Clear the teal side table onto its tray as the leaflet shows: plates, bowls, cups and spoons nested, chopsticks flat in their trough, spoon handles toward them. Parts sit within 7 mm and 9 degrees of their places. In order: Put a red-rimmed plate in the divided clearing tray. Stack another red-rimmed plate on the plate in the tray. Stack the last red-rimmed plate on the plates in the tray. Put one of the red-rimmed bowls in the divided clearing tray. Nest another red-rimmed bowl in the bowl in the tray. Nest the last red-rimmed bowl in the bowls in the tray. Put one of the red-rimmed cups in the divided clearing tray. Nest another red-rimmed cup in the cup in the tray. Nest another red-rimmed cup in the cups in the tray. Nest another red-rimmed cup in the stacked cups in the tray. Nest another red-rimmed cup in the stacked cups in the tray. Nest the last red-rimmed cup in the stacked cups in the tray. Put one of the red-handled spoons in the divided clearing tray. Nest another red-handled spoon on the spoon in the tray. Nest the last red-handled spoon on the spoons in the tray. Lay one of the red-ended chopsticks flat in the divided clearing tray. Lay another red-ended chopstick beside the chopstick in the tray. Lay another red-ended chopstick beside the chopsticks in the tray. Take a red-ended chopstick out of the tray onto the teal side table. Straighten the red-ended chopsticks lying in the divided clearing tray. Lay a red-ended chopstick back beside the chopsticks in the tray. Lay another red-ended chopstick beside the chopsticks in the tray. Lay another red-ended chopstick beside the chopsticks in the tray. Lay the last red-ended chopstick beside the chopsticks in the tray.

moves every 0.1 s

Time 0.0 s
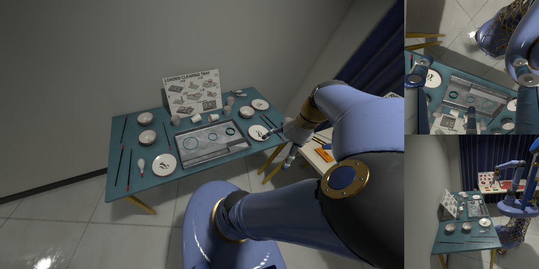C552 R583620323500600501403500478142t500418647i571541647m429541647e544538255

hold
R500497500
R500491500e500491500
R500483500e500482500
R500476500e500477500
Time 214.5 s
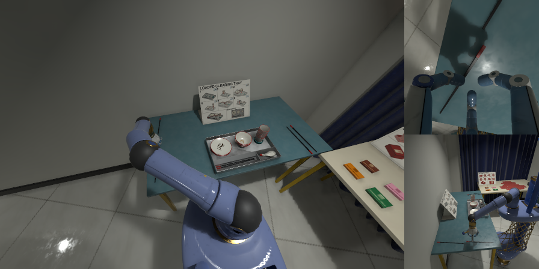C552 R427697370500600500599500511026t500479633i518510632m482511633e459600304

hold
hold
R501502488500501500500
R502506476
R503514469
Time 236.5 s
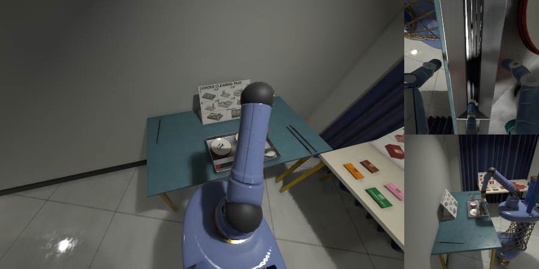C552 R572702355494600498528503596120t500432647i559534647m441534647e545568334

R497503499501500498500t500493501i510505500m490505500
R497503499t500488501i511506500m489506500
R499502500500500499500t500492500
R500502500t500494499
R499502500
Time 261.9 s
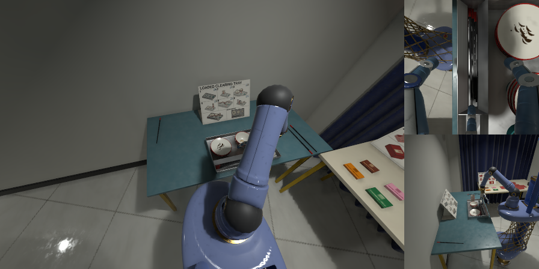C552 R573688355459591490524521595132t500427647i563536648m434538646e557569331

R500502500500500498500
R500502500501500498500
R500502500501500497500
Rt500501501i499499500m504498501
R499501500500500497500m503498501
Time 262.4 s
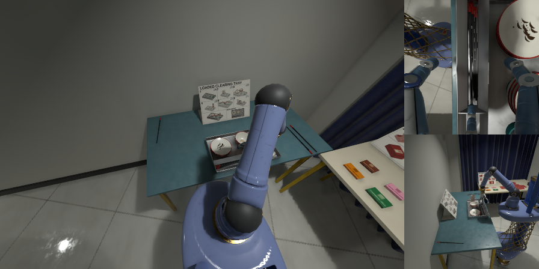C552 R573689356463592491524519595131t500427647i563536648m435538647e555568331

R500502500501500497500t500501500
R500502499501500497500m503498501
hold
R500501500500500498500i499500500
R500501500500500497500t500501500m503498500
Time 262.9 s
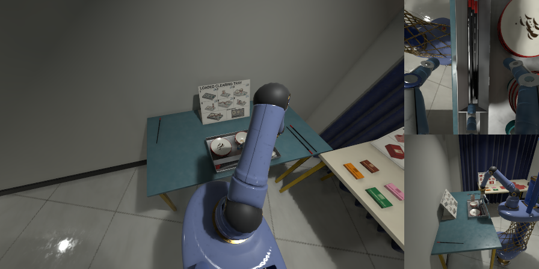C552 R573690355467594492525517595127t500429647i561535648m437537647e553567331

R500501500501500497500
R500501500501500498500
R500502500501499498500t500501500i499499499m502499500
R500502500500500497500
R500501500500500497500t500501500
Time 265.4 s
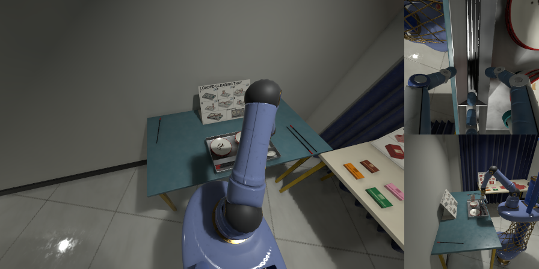C552 R575693356488599497528506596059t500460646i531518646m468518646e546564330

R501500500500500498500t500502500i501501500m499501500
R501501500500500498500
R501501500500500498500
R500501500501500498500
R500501500501500498500
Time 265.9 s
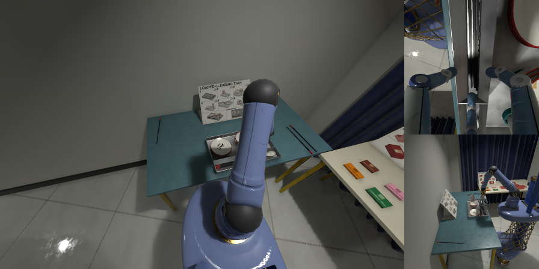C552 R575694356491600498528504596059t500462646i532519646m468519646e545564330

R501501500500500498500
R501501500500500498500
R501501500501500498500
R501500500501500498500
R501500501
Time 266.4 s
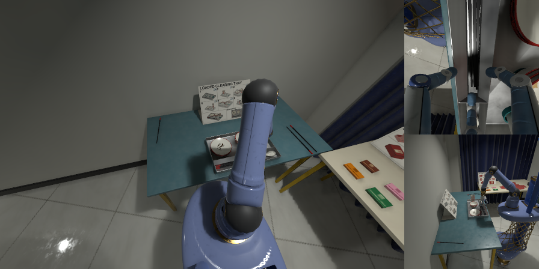C552 R576694356495600499528502596059t500462646i532519646m468519646e544564330

R500501501500500498500
R501501500500500498500
R501500500501500498500
R501500500501500498500
hold
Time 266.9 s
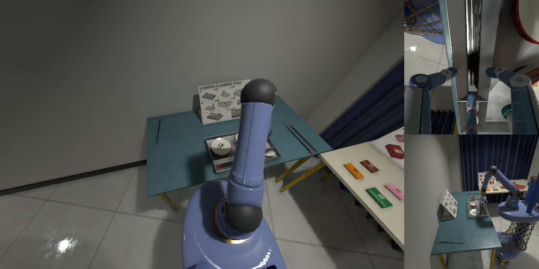C552 R576695356498600500528501596059t500462646i532519646m468519646e543564330

hold
R497499500t500497500i503502500m497501500
R495497499500500501500t500491500i508504500m492504500
R494496499t500486500i513507500m488507500
R495496498499500501500t500483500i515508500m485509500
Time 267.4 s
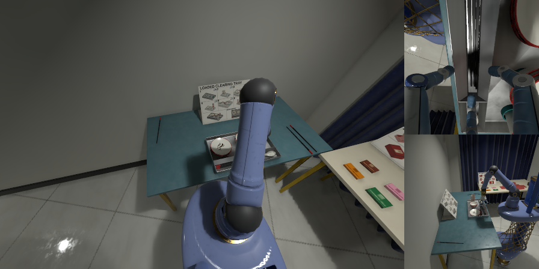C552 R575694356498600500528501596075t500454647i539523646m461522646e542563330

R494496498499500501500t500483500i516509500m484509500
R494496499t500483500i516509500m484509500
R494496499500500501500t500482500i516509500m484509500
R495497498t500483500i516509500m484509500
R497498499500500501500t500490501i512507500m488507500
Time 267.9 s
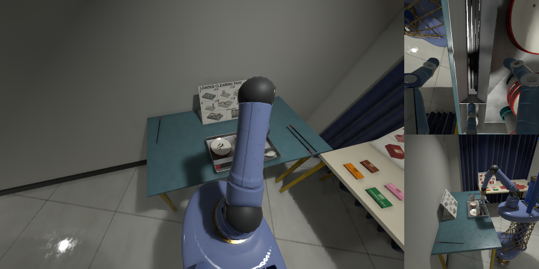C552 R572692355496600499528502596126t500428647i561535647m439535647e540561328

Rt500495501
Rt500495499
Rt500497499
hold
hold
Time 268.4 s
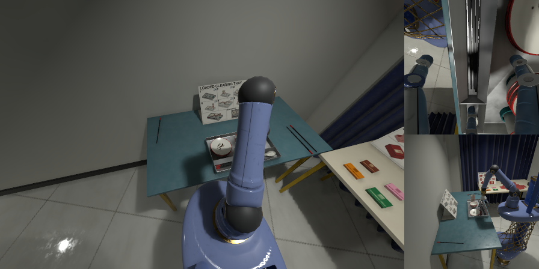C552 R571692355495600499528502596142t500418647i571541647m429541647e540561328

R500505500
R500511500
R500514500
R500514499e503509509
R500513500
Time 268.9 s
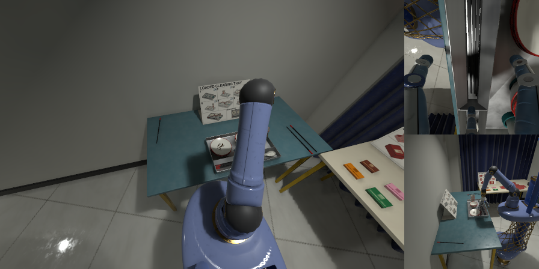C552 R571696355495600499528502596142t500418646i571541647m429541647e542564331

R500513500
R500513500
R500513499
R500512500
R500511500
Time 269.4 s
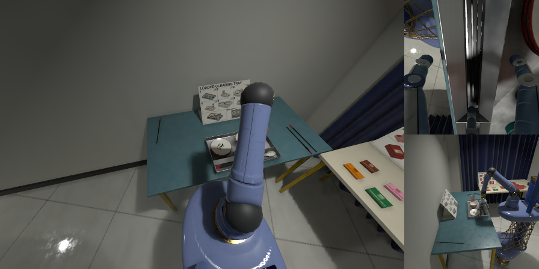C552 R571704355495600499528502596142t500418646i571541647m429541647e545569335

R499507500
R498503499
R498501499
R498501500
R498500500
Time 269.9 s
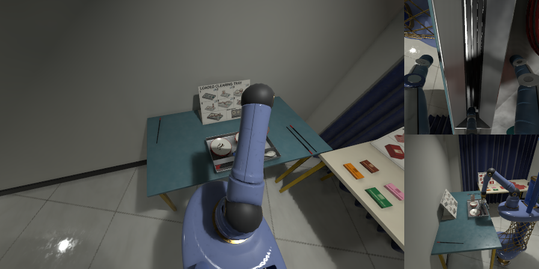C552 R571706355496600499528502596142t500418646i571541647m428542646e546570335

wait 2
Rt500504500i498499500m505497501
Rt500506500i496498500m506497501
hold
Rt500504500i497498500m505497501
Rt500501501i498499501m504498502
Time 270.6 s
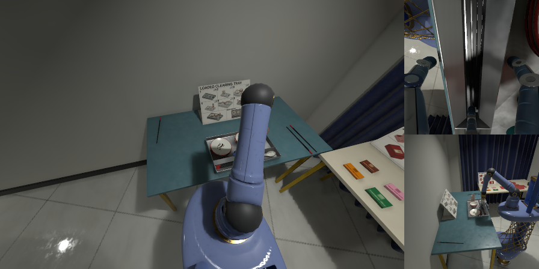C552 R570706355496600499528502596138t500425647i566538647m431540646e545570335

hold
Rt500500501i498499501m505497502
Rt500501500
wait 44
R500498500499500504500
R500494500498500507500
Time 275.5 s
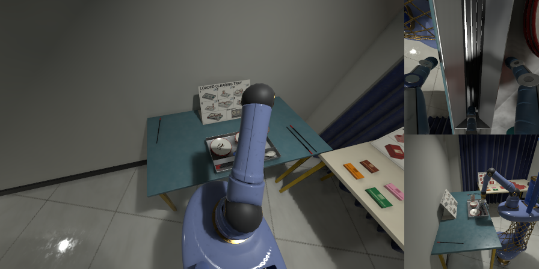C552 R570706355493600499528503596137t500425647i564537648m431540646e546570335

R502491500497500510500
R503489500497500512500
R504488500497500514500
R504487501496500515500
R505486501496500516500
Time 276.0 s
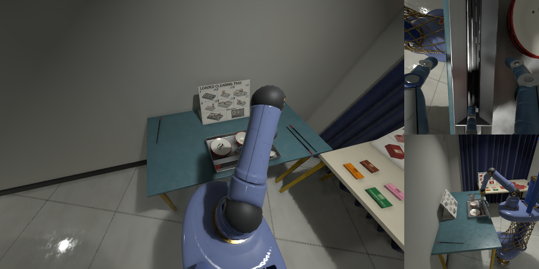C552 R572699355470595493526515595136t500425647i564537648m431540646e553571334

R505486501496500517500
R505486501496500516500
R505487502497500515500
R505486502497500514500
R505485501497500514500
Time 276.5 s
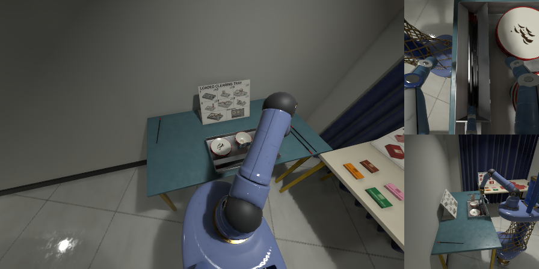C552 R574691356446583487520528594136t500425647i564537648m432540646e564576333

R505485501497500514500
R505486501497500513500
R503488501497501511500
R502491501498501508500
R500495500499500505500
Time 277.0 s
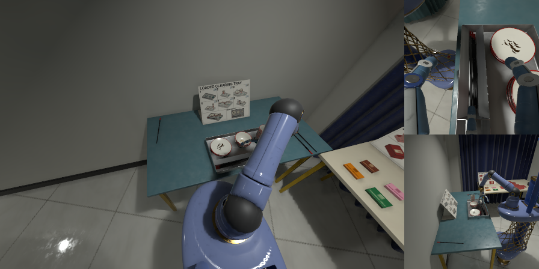C552 R576684356432572484514535593136t500425647i564537648m432540646e572581333

R499498500
R499500500
hold
hold
R499499500499501503500
R500496500499501505500
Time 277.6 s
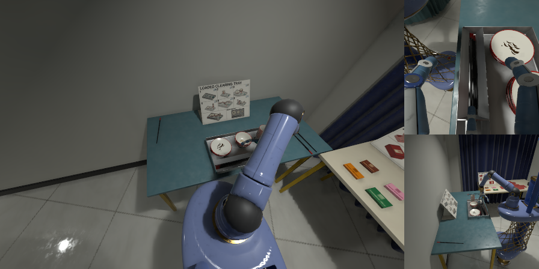C552 R576683356431570483514536592137t500425647i564537648m431540646e573582333

R502494501498500508500
R502492501498500509500
R502492501498500510500
R502491501498500510500
R502492501497500510500
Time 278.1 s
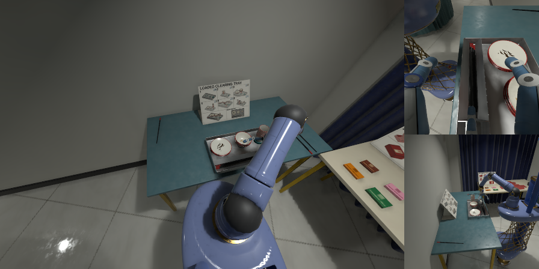C552 R578678357421559481508540591137t500425647i564537648m431540646e578588332

R501493501498501509500
R500495500498501507500
R499496500499500505500
hold
hold
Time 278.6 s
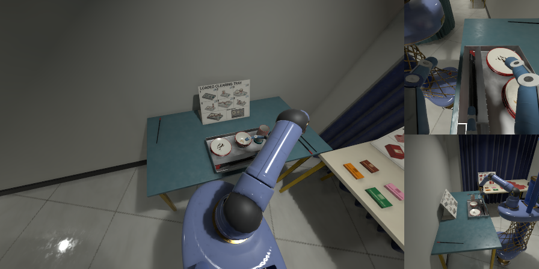C552 R579675357416551480504543590137t500425647i564537648m430540646e581592332

hold
Rt500504501i495497501m511494503
Ri494497501
hold
Rt500503500i496498500m507496502
Rt500504500i496497500m506496501
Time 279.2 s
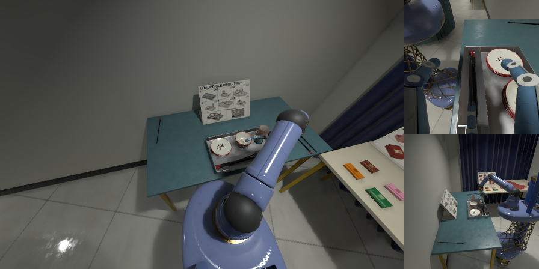C552 R579675357416550480504543590120t500430648i557533649m441534649e582592332

Rt500499499i503501498m499500498
Rt500503499i499499498m502499498
Rt500509499i495497498m504498498
Rt500511499i493496499m508496499
Rt500510499i491495499m509495499
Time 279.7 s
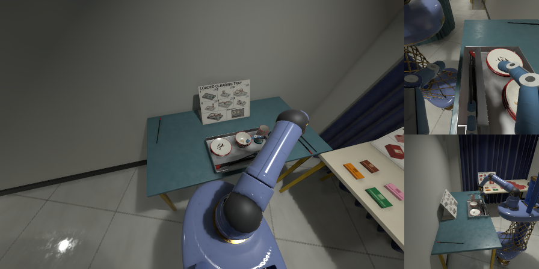C552 R579675357416550480504543590104t500440647i552530647m448530647e582592332

Rt500507500i496498500m504498500
Rt500505500i496498500m504497500
Rt500497500i495497500m505497500
Rt500502500i487492499m513492499
Rt500500499i499499500m501499500
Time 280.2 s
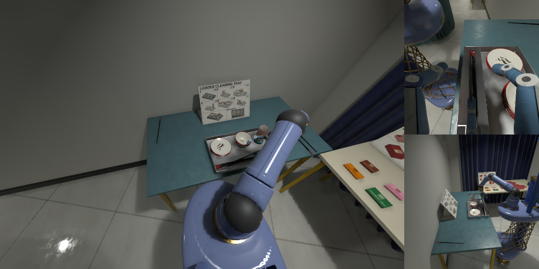C552 R579675357416550480504543590084t500445647i541523646m459524646e582592332

Rt500503500i499500500m501499500
Ri505503500m495503500
Ri503502500m497502500
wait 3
R500499500
hold
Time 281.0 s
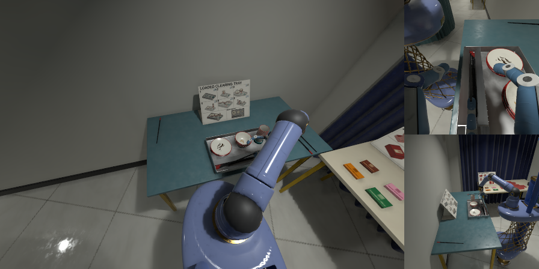C552 R579675357416550480504543590090t500447647i545526646m454526646e582592332

hold
hold
hold
R501500500
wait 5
R500499500
hold
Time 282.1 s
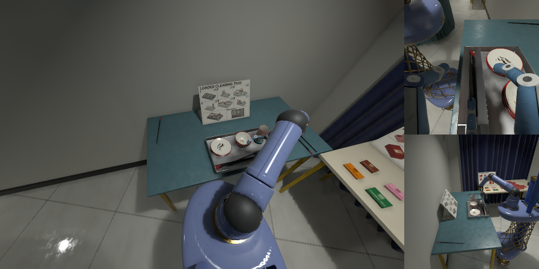C552 R579675357416550480504543590090t500447647i545526646m454526646e582592332

hold
hold
Rt500505500i495497500m505497500
Rt500511500i490494500m510494500
Rt500512500i489494500m511494500
Rt500512500i490494500m510494500
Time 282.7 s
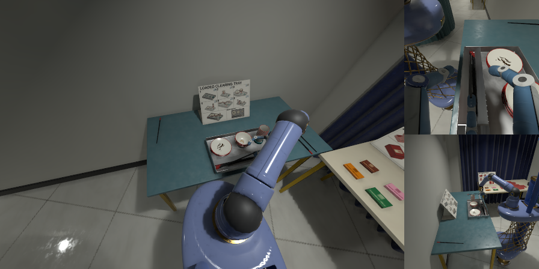C552 R579675357416550480504543590068t500458647i536521647m464521647e582592332

Rt500512500i490494500m510494500
Rt500512500i490494500m510494500
Rt500513500i490494500m511494500
Rt500513500i490494500m511494500
Rt500513500i489494500m511494500
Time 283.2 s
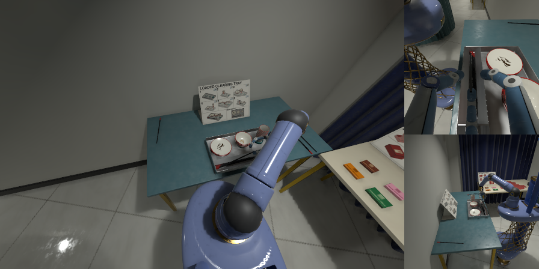C552 R579675357416550480504543590032t500478647i522512647m478512647e582592332

Rt500506500i490495500m510494500
Rt500505500i495497500m505497500
Rt500503499i498499499m502499499
Rt500507498i495497497m506497497
Rt500501500i498499500m502499500
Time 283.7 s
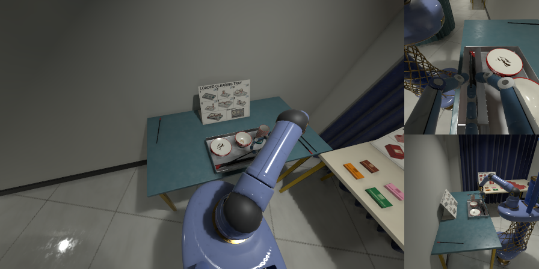C552 R579675357416550480504543590013t500487646i513508645m487507645e582592332

hold
Rt500497501
R499500500m499500500
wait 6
R499501500
hold
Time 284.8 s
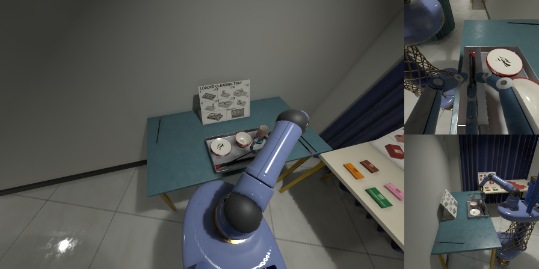C552 R579675357416550480504543590015t500484647i513508647m486508646e582592332

hold
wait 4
R499500499
Re497500502
hold
hold
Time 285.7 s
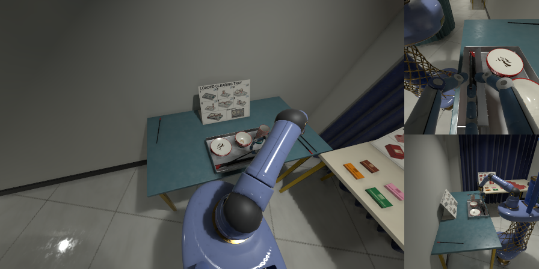C552 R578675357416550480504543590015t500484647i513508647m486508646e581592332

hold
R500500500
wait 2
R499500500
R498501499
R497502499
R496502499
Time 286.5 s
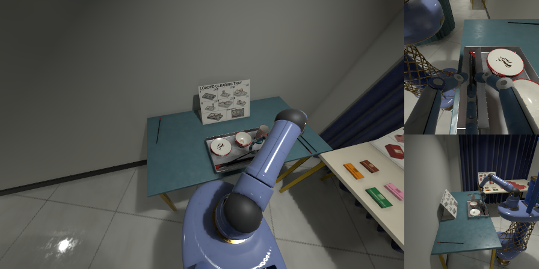C552 R577676357416550480504543590015t500484647i513508647m486508646e581592332

R496502499
R497501499
R498501499
hold
R499500500
hold
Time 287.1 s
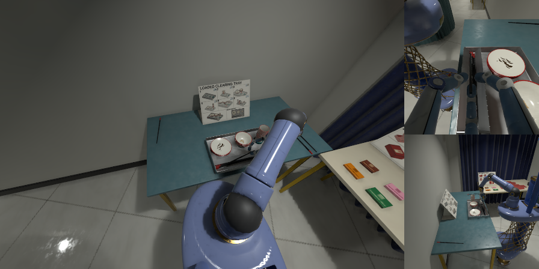C552 R576677356416550480504543590015t500484647i513508647m486508646e580591333

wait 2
R499500500
R498501500
R497502499
R497502499
hold
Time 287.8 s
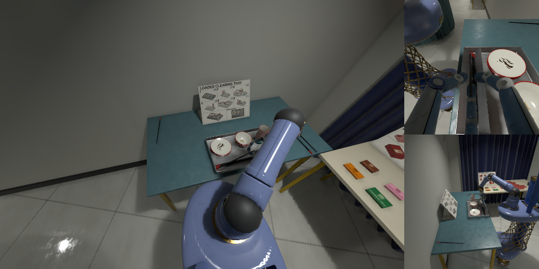C552 R575677356416550480504543590015t500484647i513508647m486508646e580591333

hold
Rt500503500i498498500m502499500
Rt500506500i496497500m504498500
Ri496497500
Rt500506500i495498500m504498500
Rt500506500i495498500m504498500
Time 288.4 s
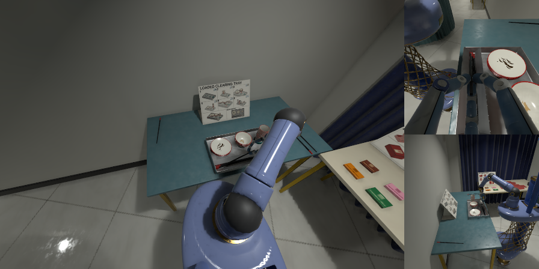C552 R575677356416550480504543590006t500490647i509505647m490506647e580591333

Rt500500499i495497500m500499500
Rt500503498i497498498m503497498
Rt500506496i494496495m508495495
Rt500509496i493497495m510495494
Rm509495495
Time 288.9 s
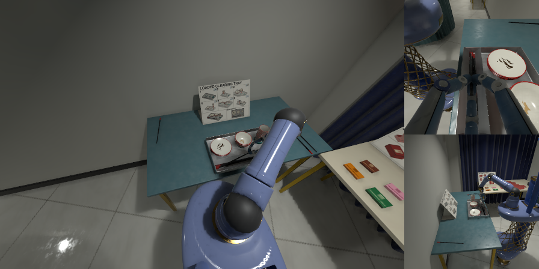C552 R575677356416550480504543590002t500492646i507503646m491506647e580591333

Rt500507497
Rt500506497m508493495
hold
hold
R501498500
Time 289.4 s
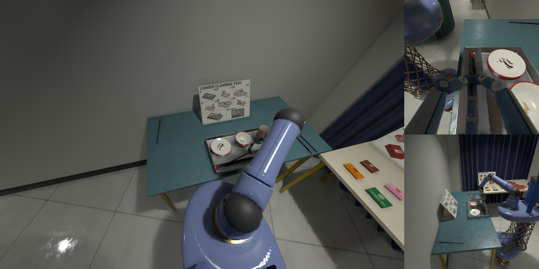C552 R575677356416550480504543590002t500492646i507504646m491506647e580591333

R503496500
R504493500
R504491501
R503487501
R502484501
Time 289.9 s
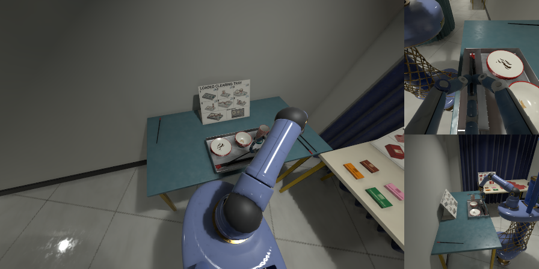C552 R577673356416550480504543590002t500492646i507504646m491506647e580589332

R501482500
R500482500
R500483500
R500485500
R500489500
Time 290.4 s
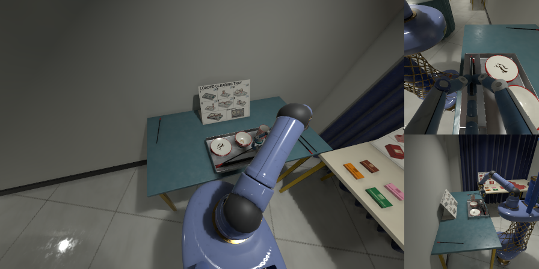C552 R577664356416550480504543590002t500492647i507504646m491506646e578584330

R500492500i493498496m507492495
hold
hold
hold
R501494501
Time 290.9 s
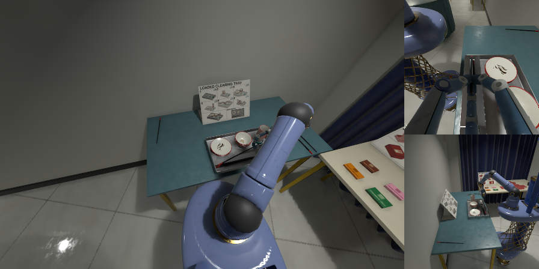C552 R577663356416550480504543590002t500492647i506504646m490506646e578583329

R501487501
R498482499
R492480498
R482480497
R471484495
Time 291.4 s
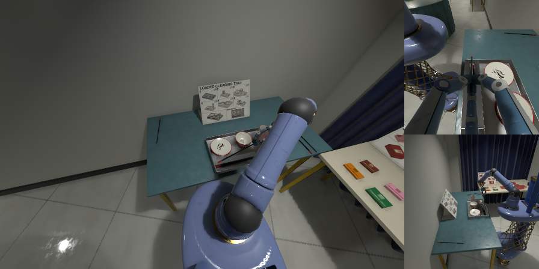C552 R573654356416550480504543590002t500492647i506504646m490506646e574575327

R463491494500500501500m509492495
R459496494t500508496i492498496m510491494e476480497
R458499493i490497495m510491493
R457499493t499509496m511490493
R457499494
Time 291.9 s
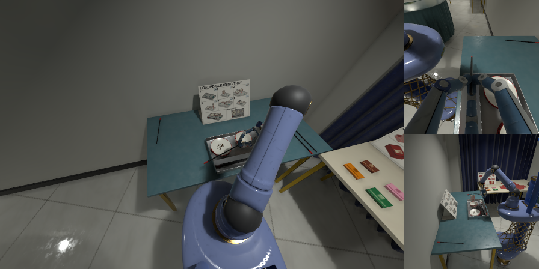C552 R552651352416550480504543590001t500492647i506504646m491506646e563564324

R457499495
R457501497
R457502498
R458504499
R458505499
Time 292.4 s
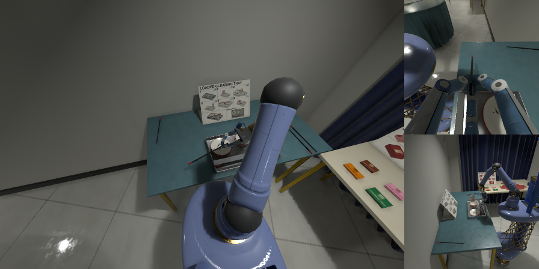C552 R529652350416550479503543590001t500493647i506504646m490506647e553558322

R457505499
R457504499
R458504498
R458503496
R458504494
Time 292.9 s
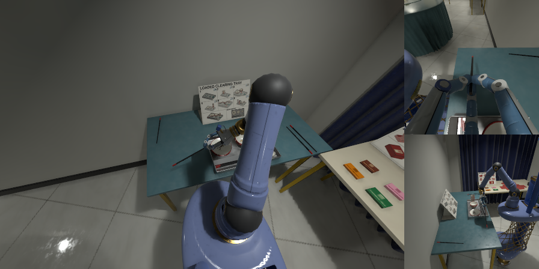C552 R506655349416550479503544590001t500493647i506504646m490506647e544555321

R458506493
R460511493
R463516494
R470522495e486510513
R477526496
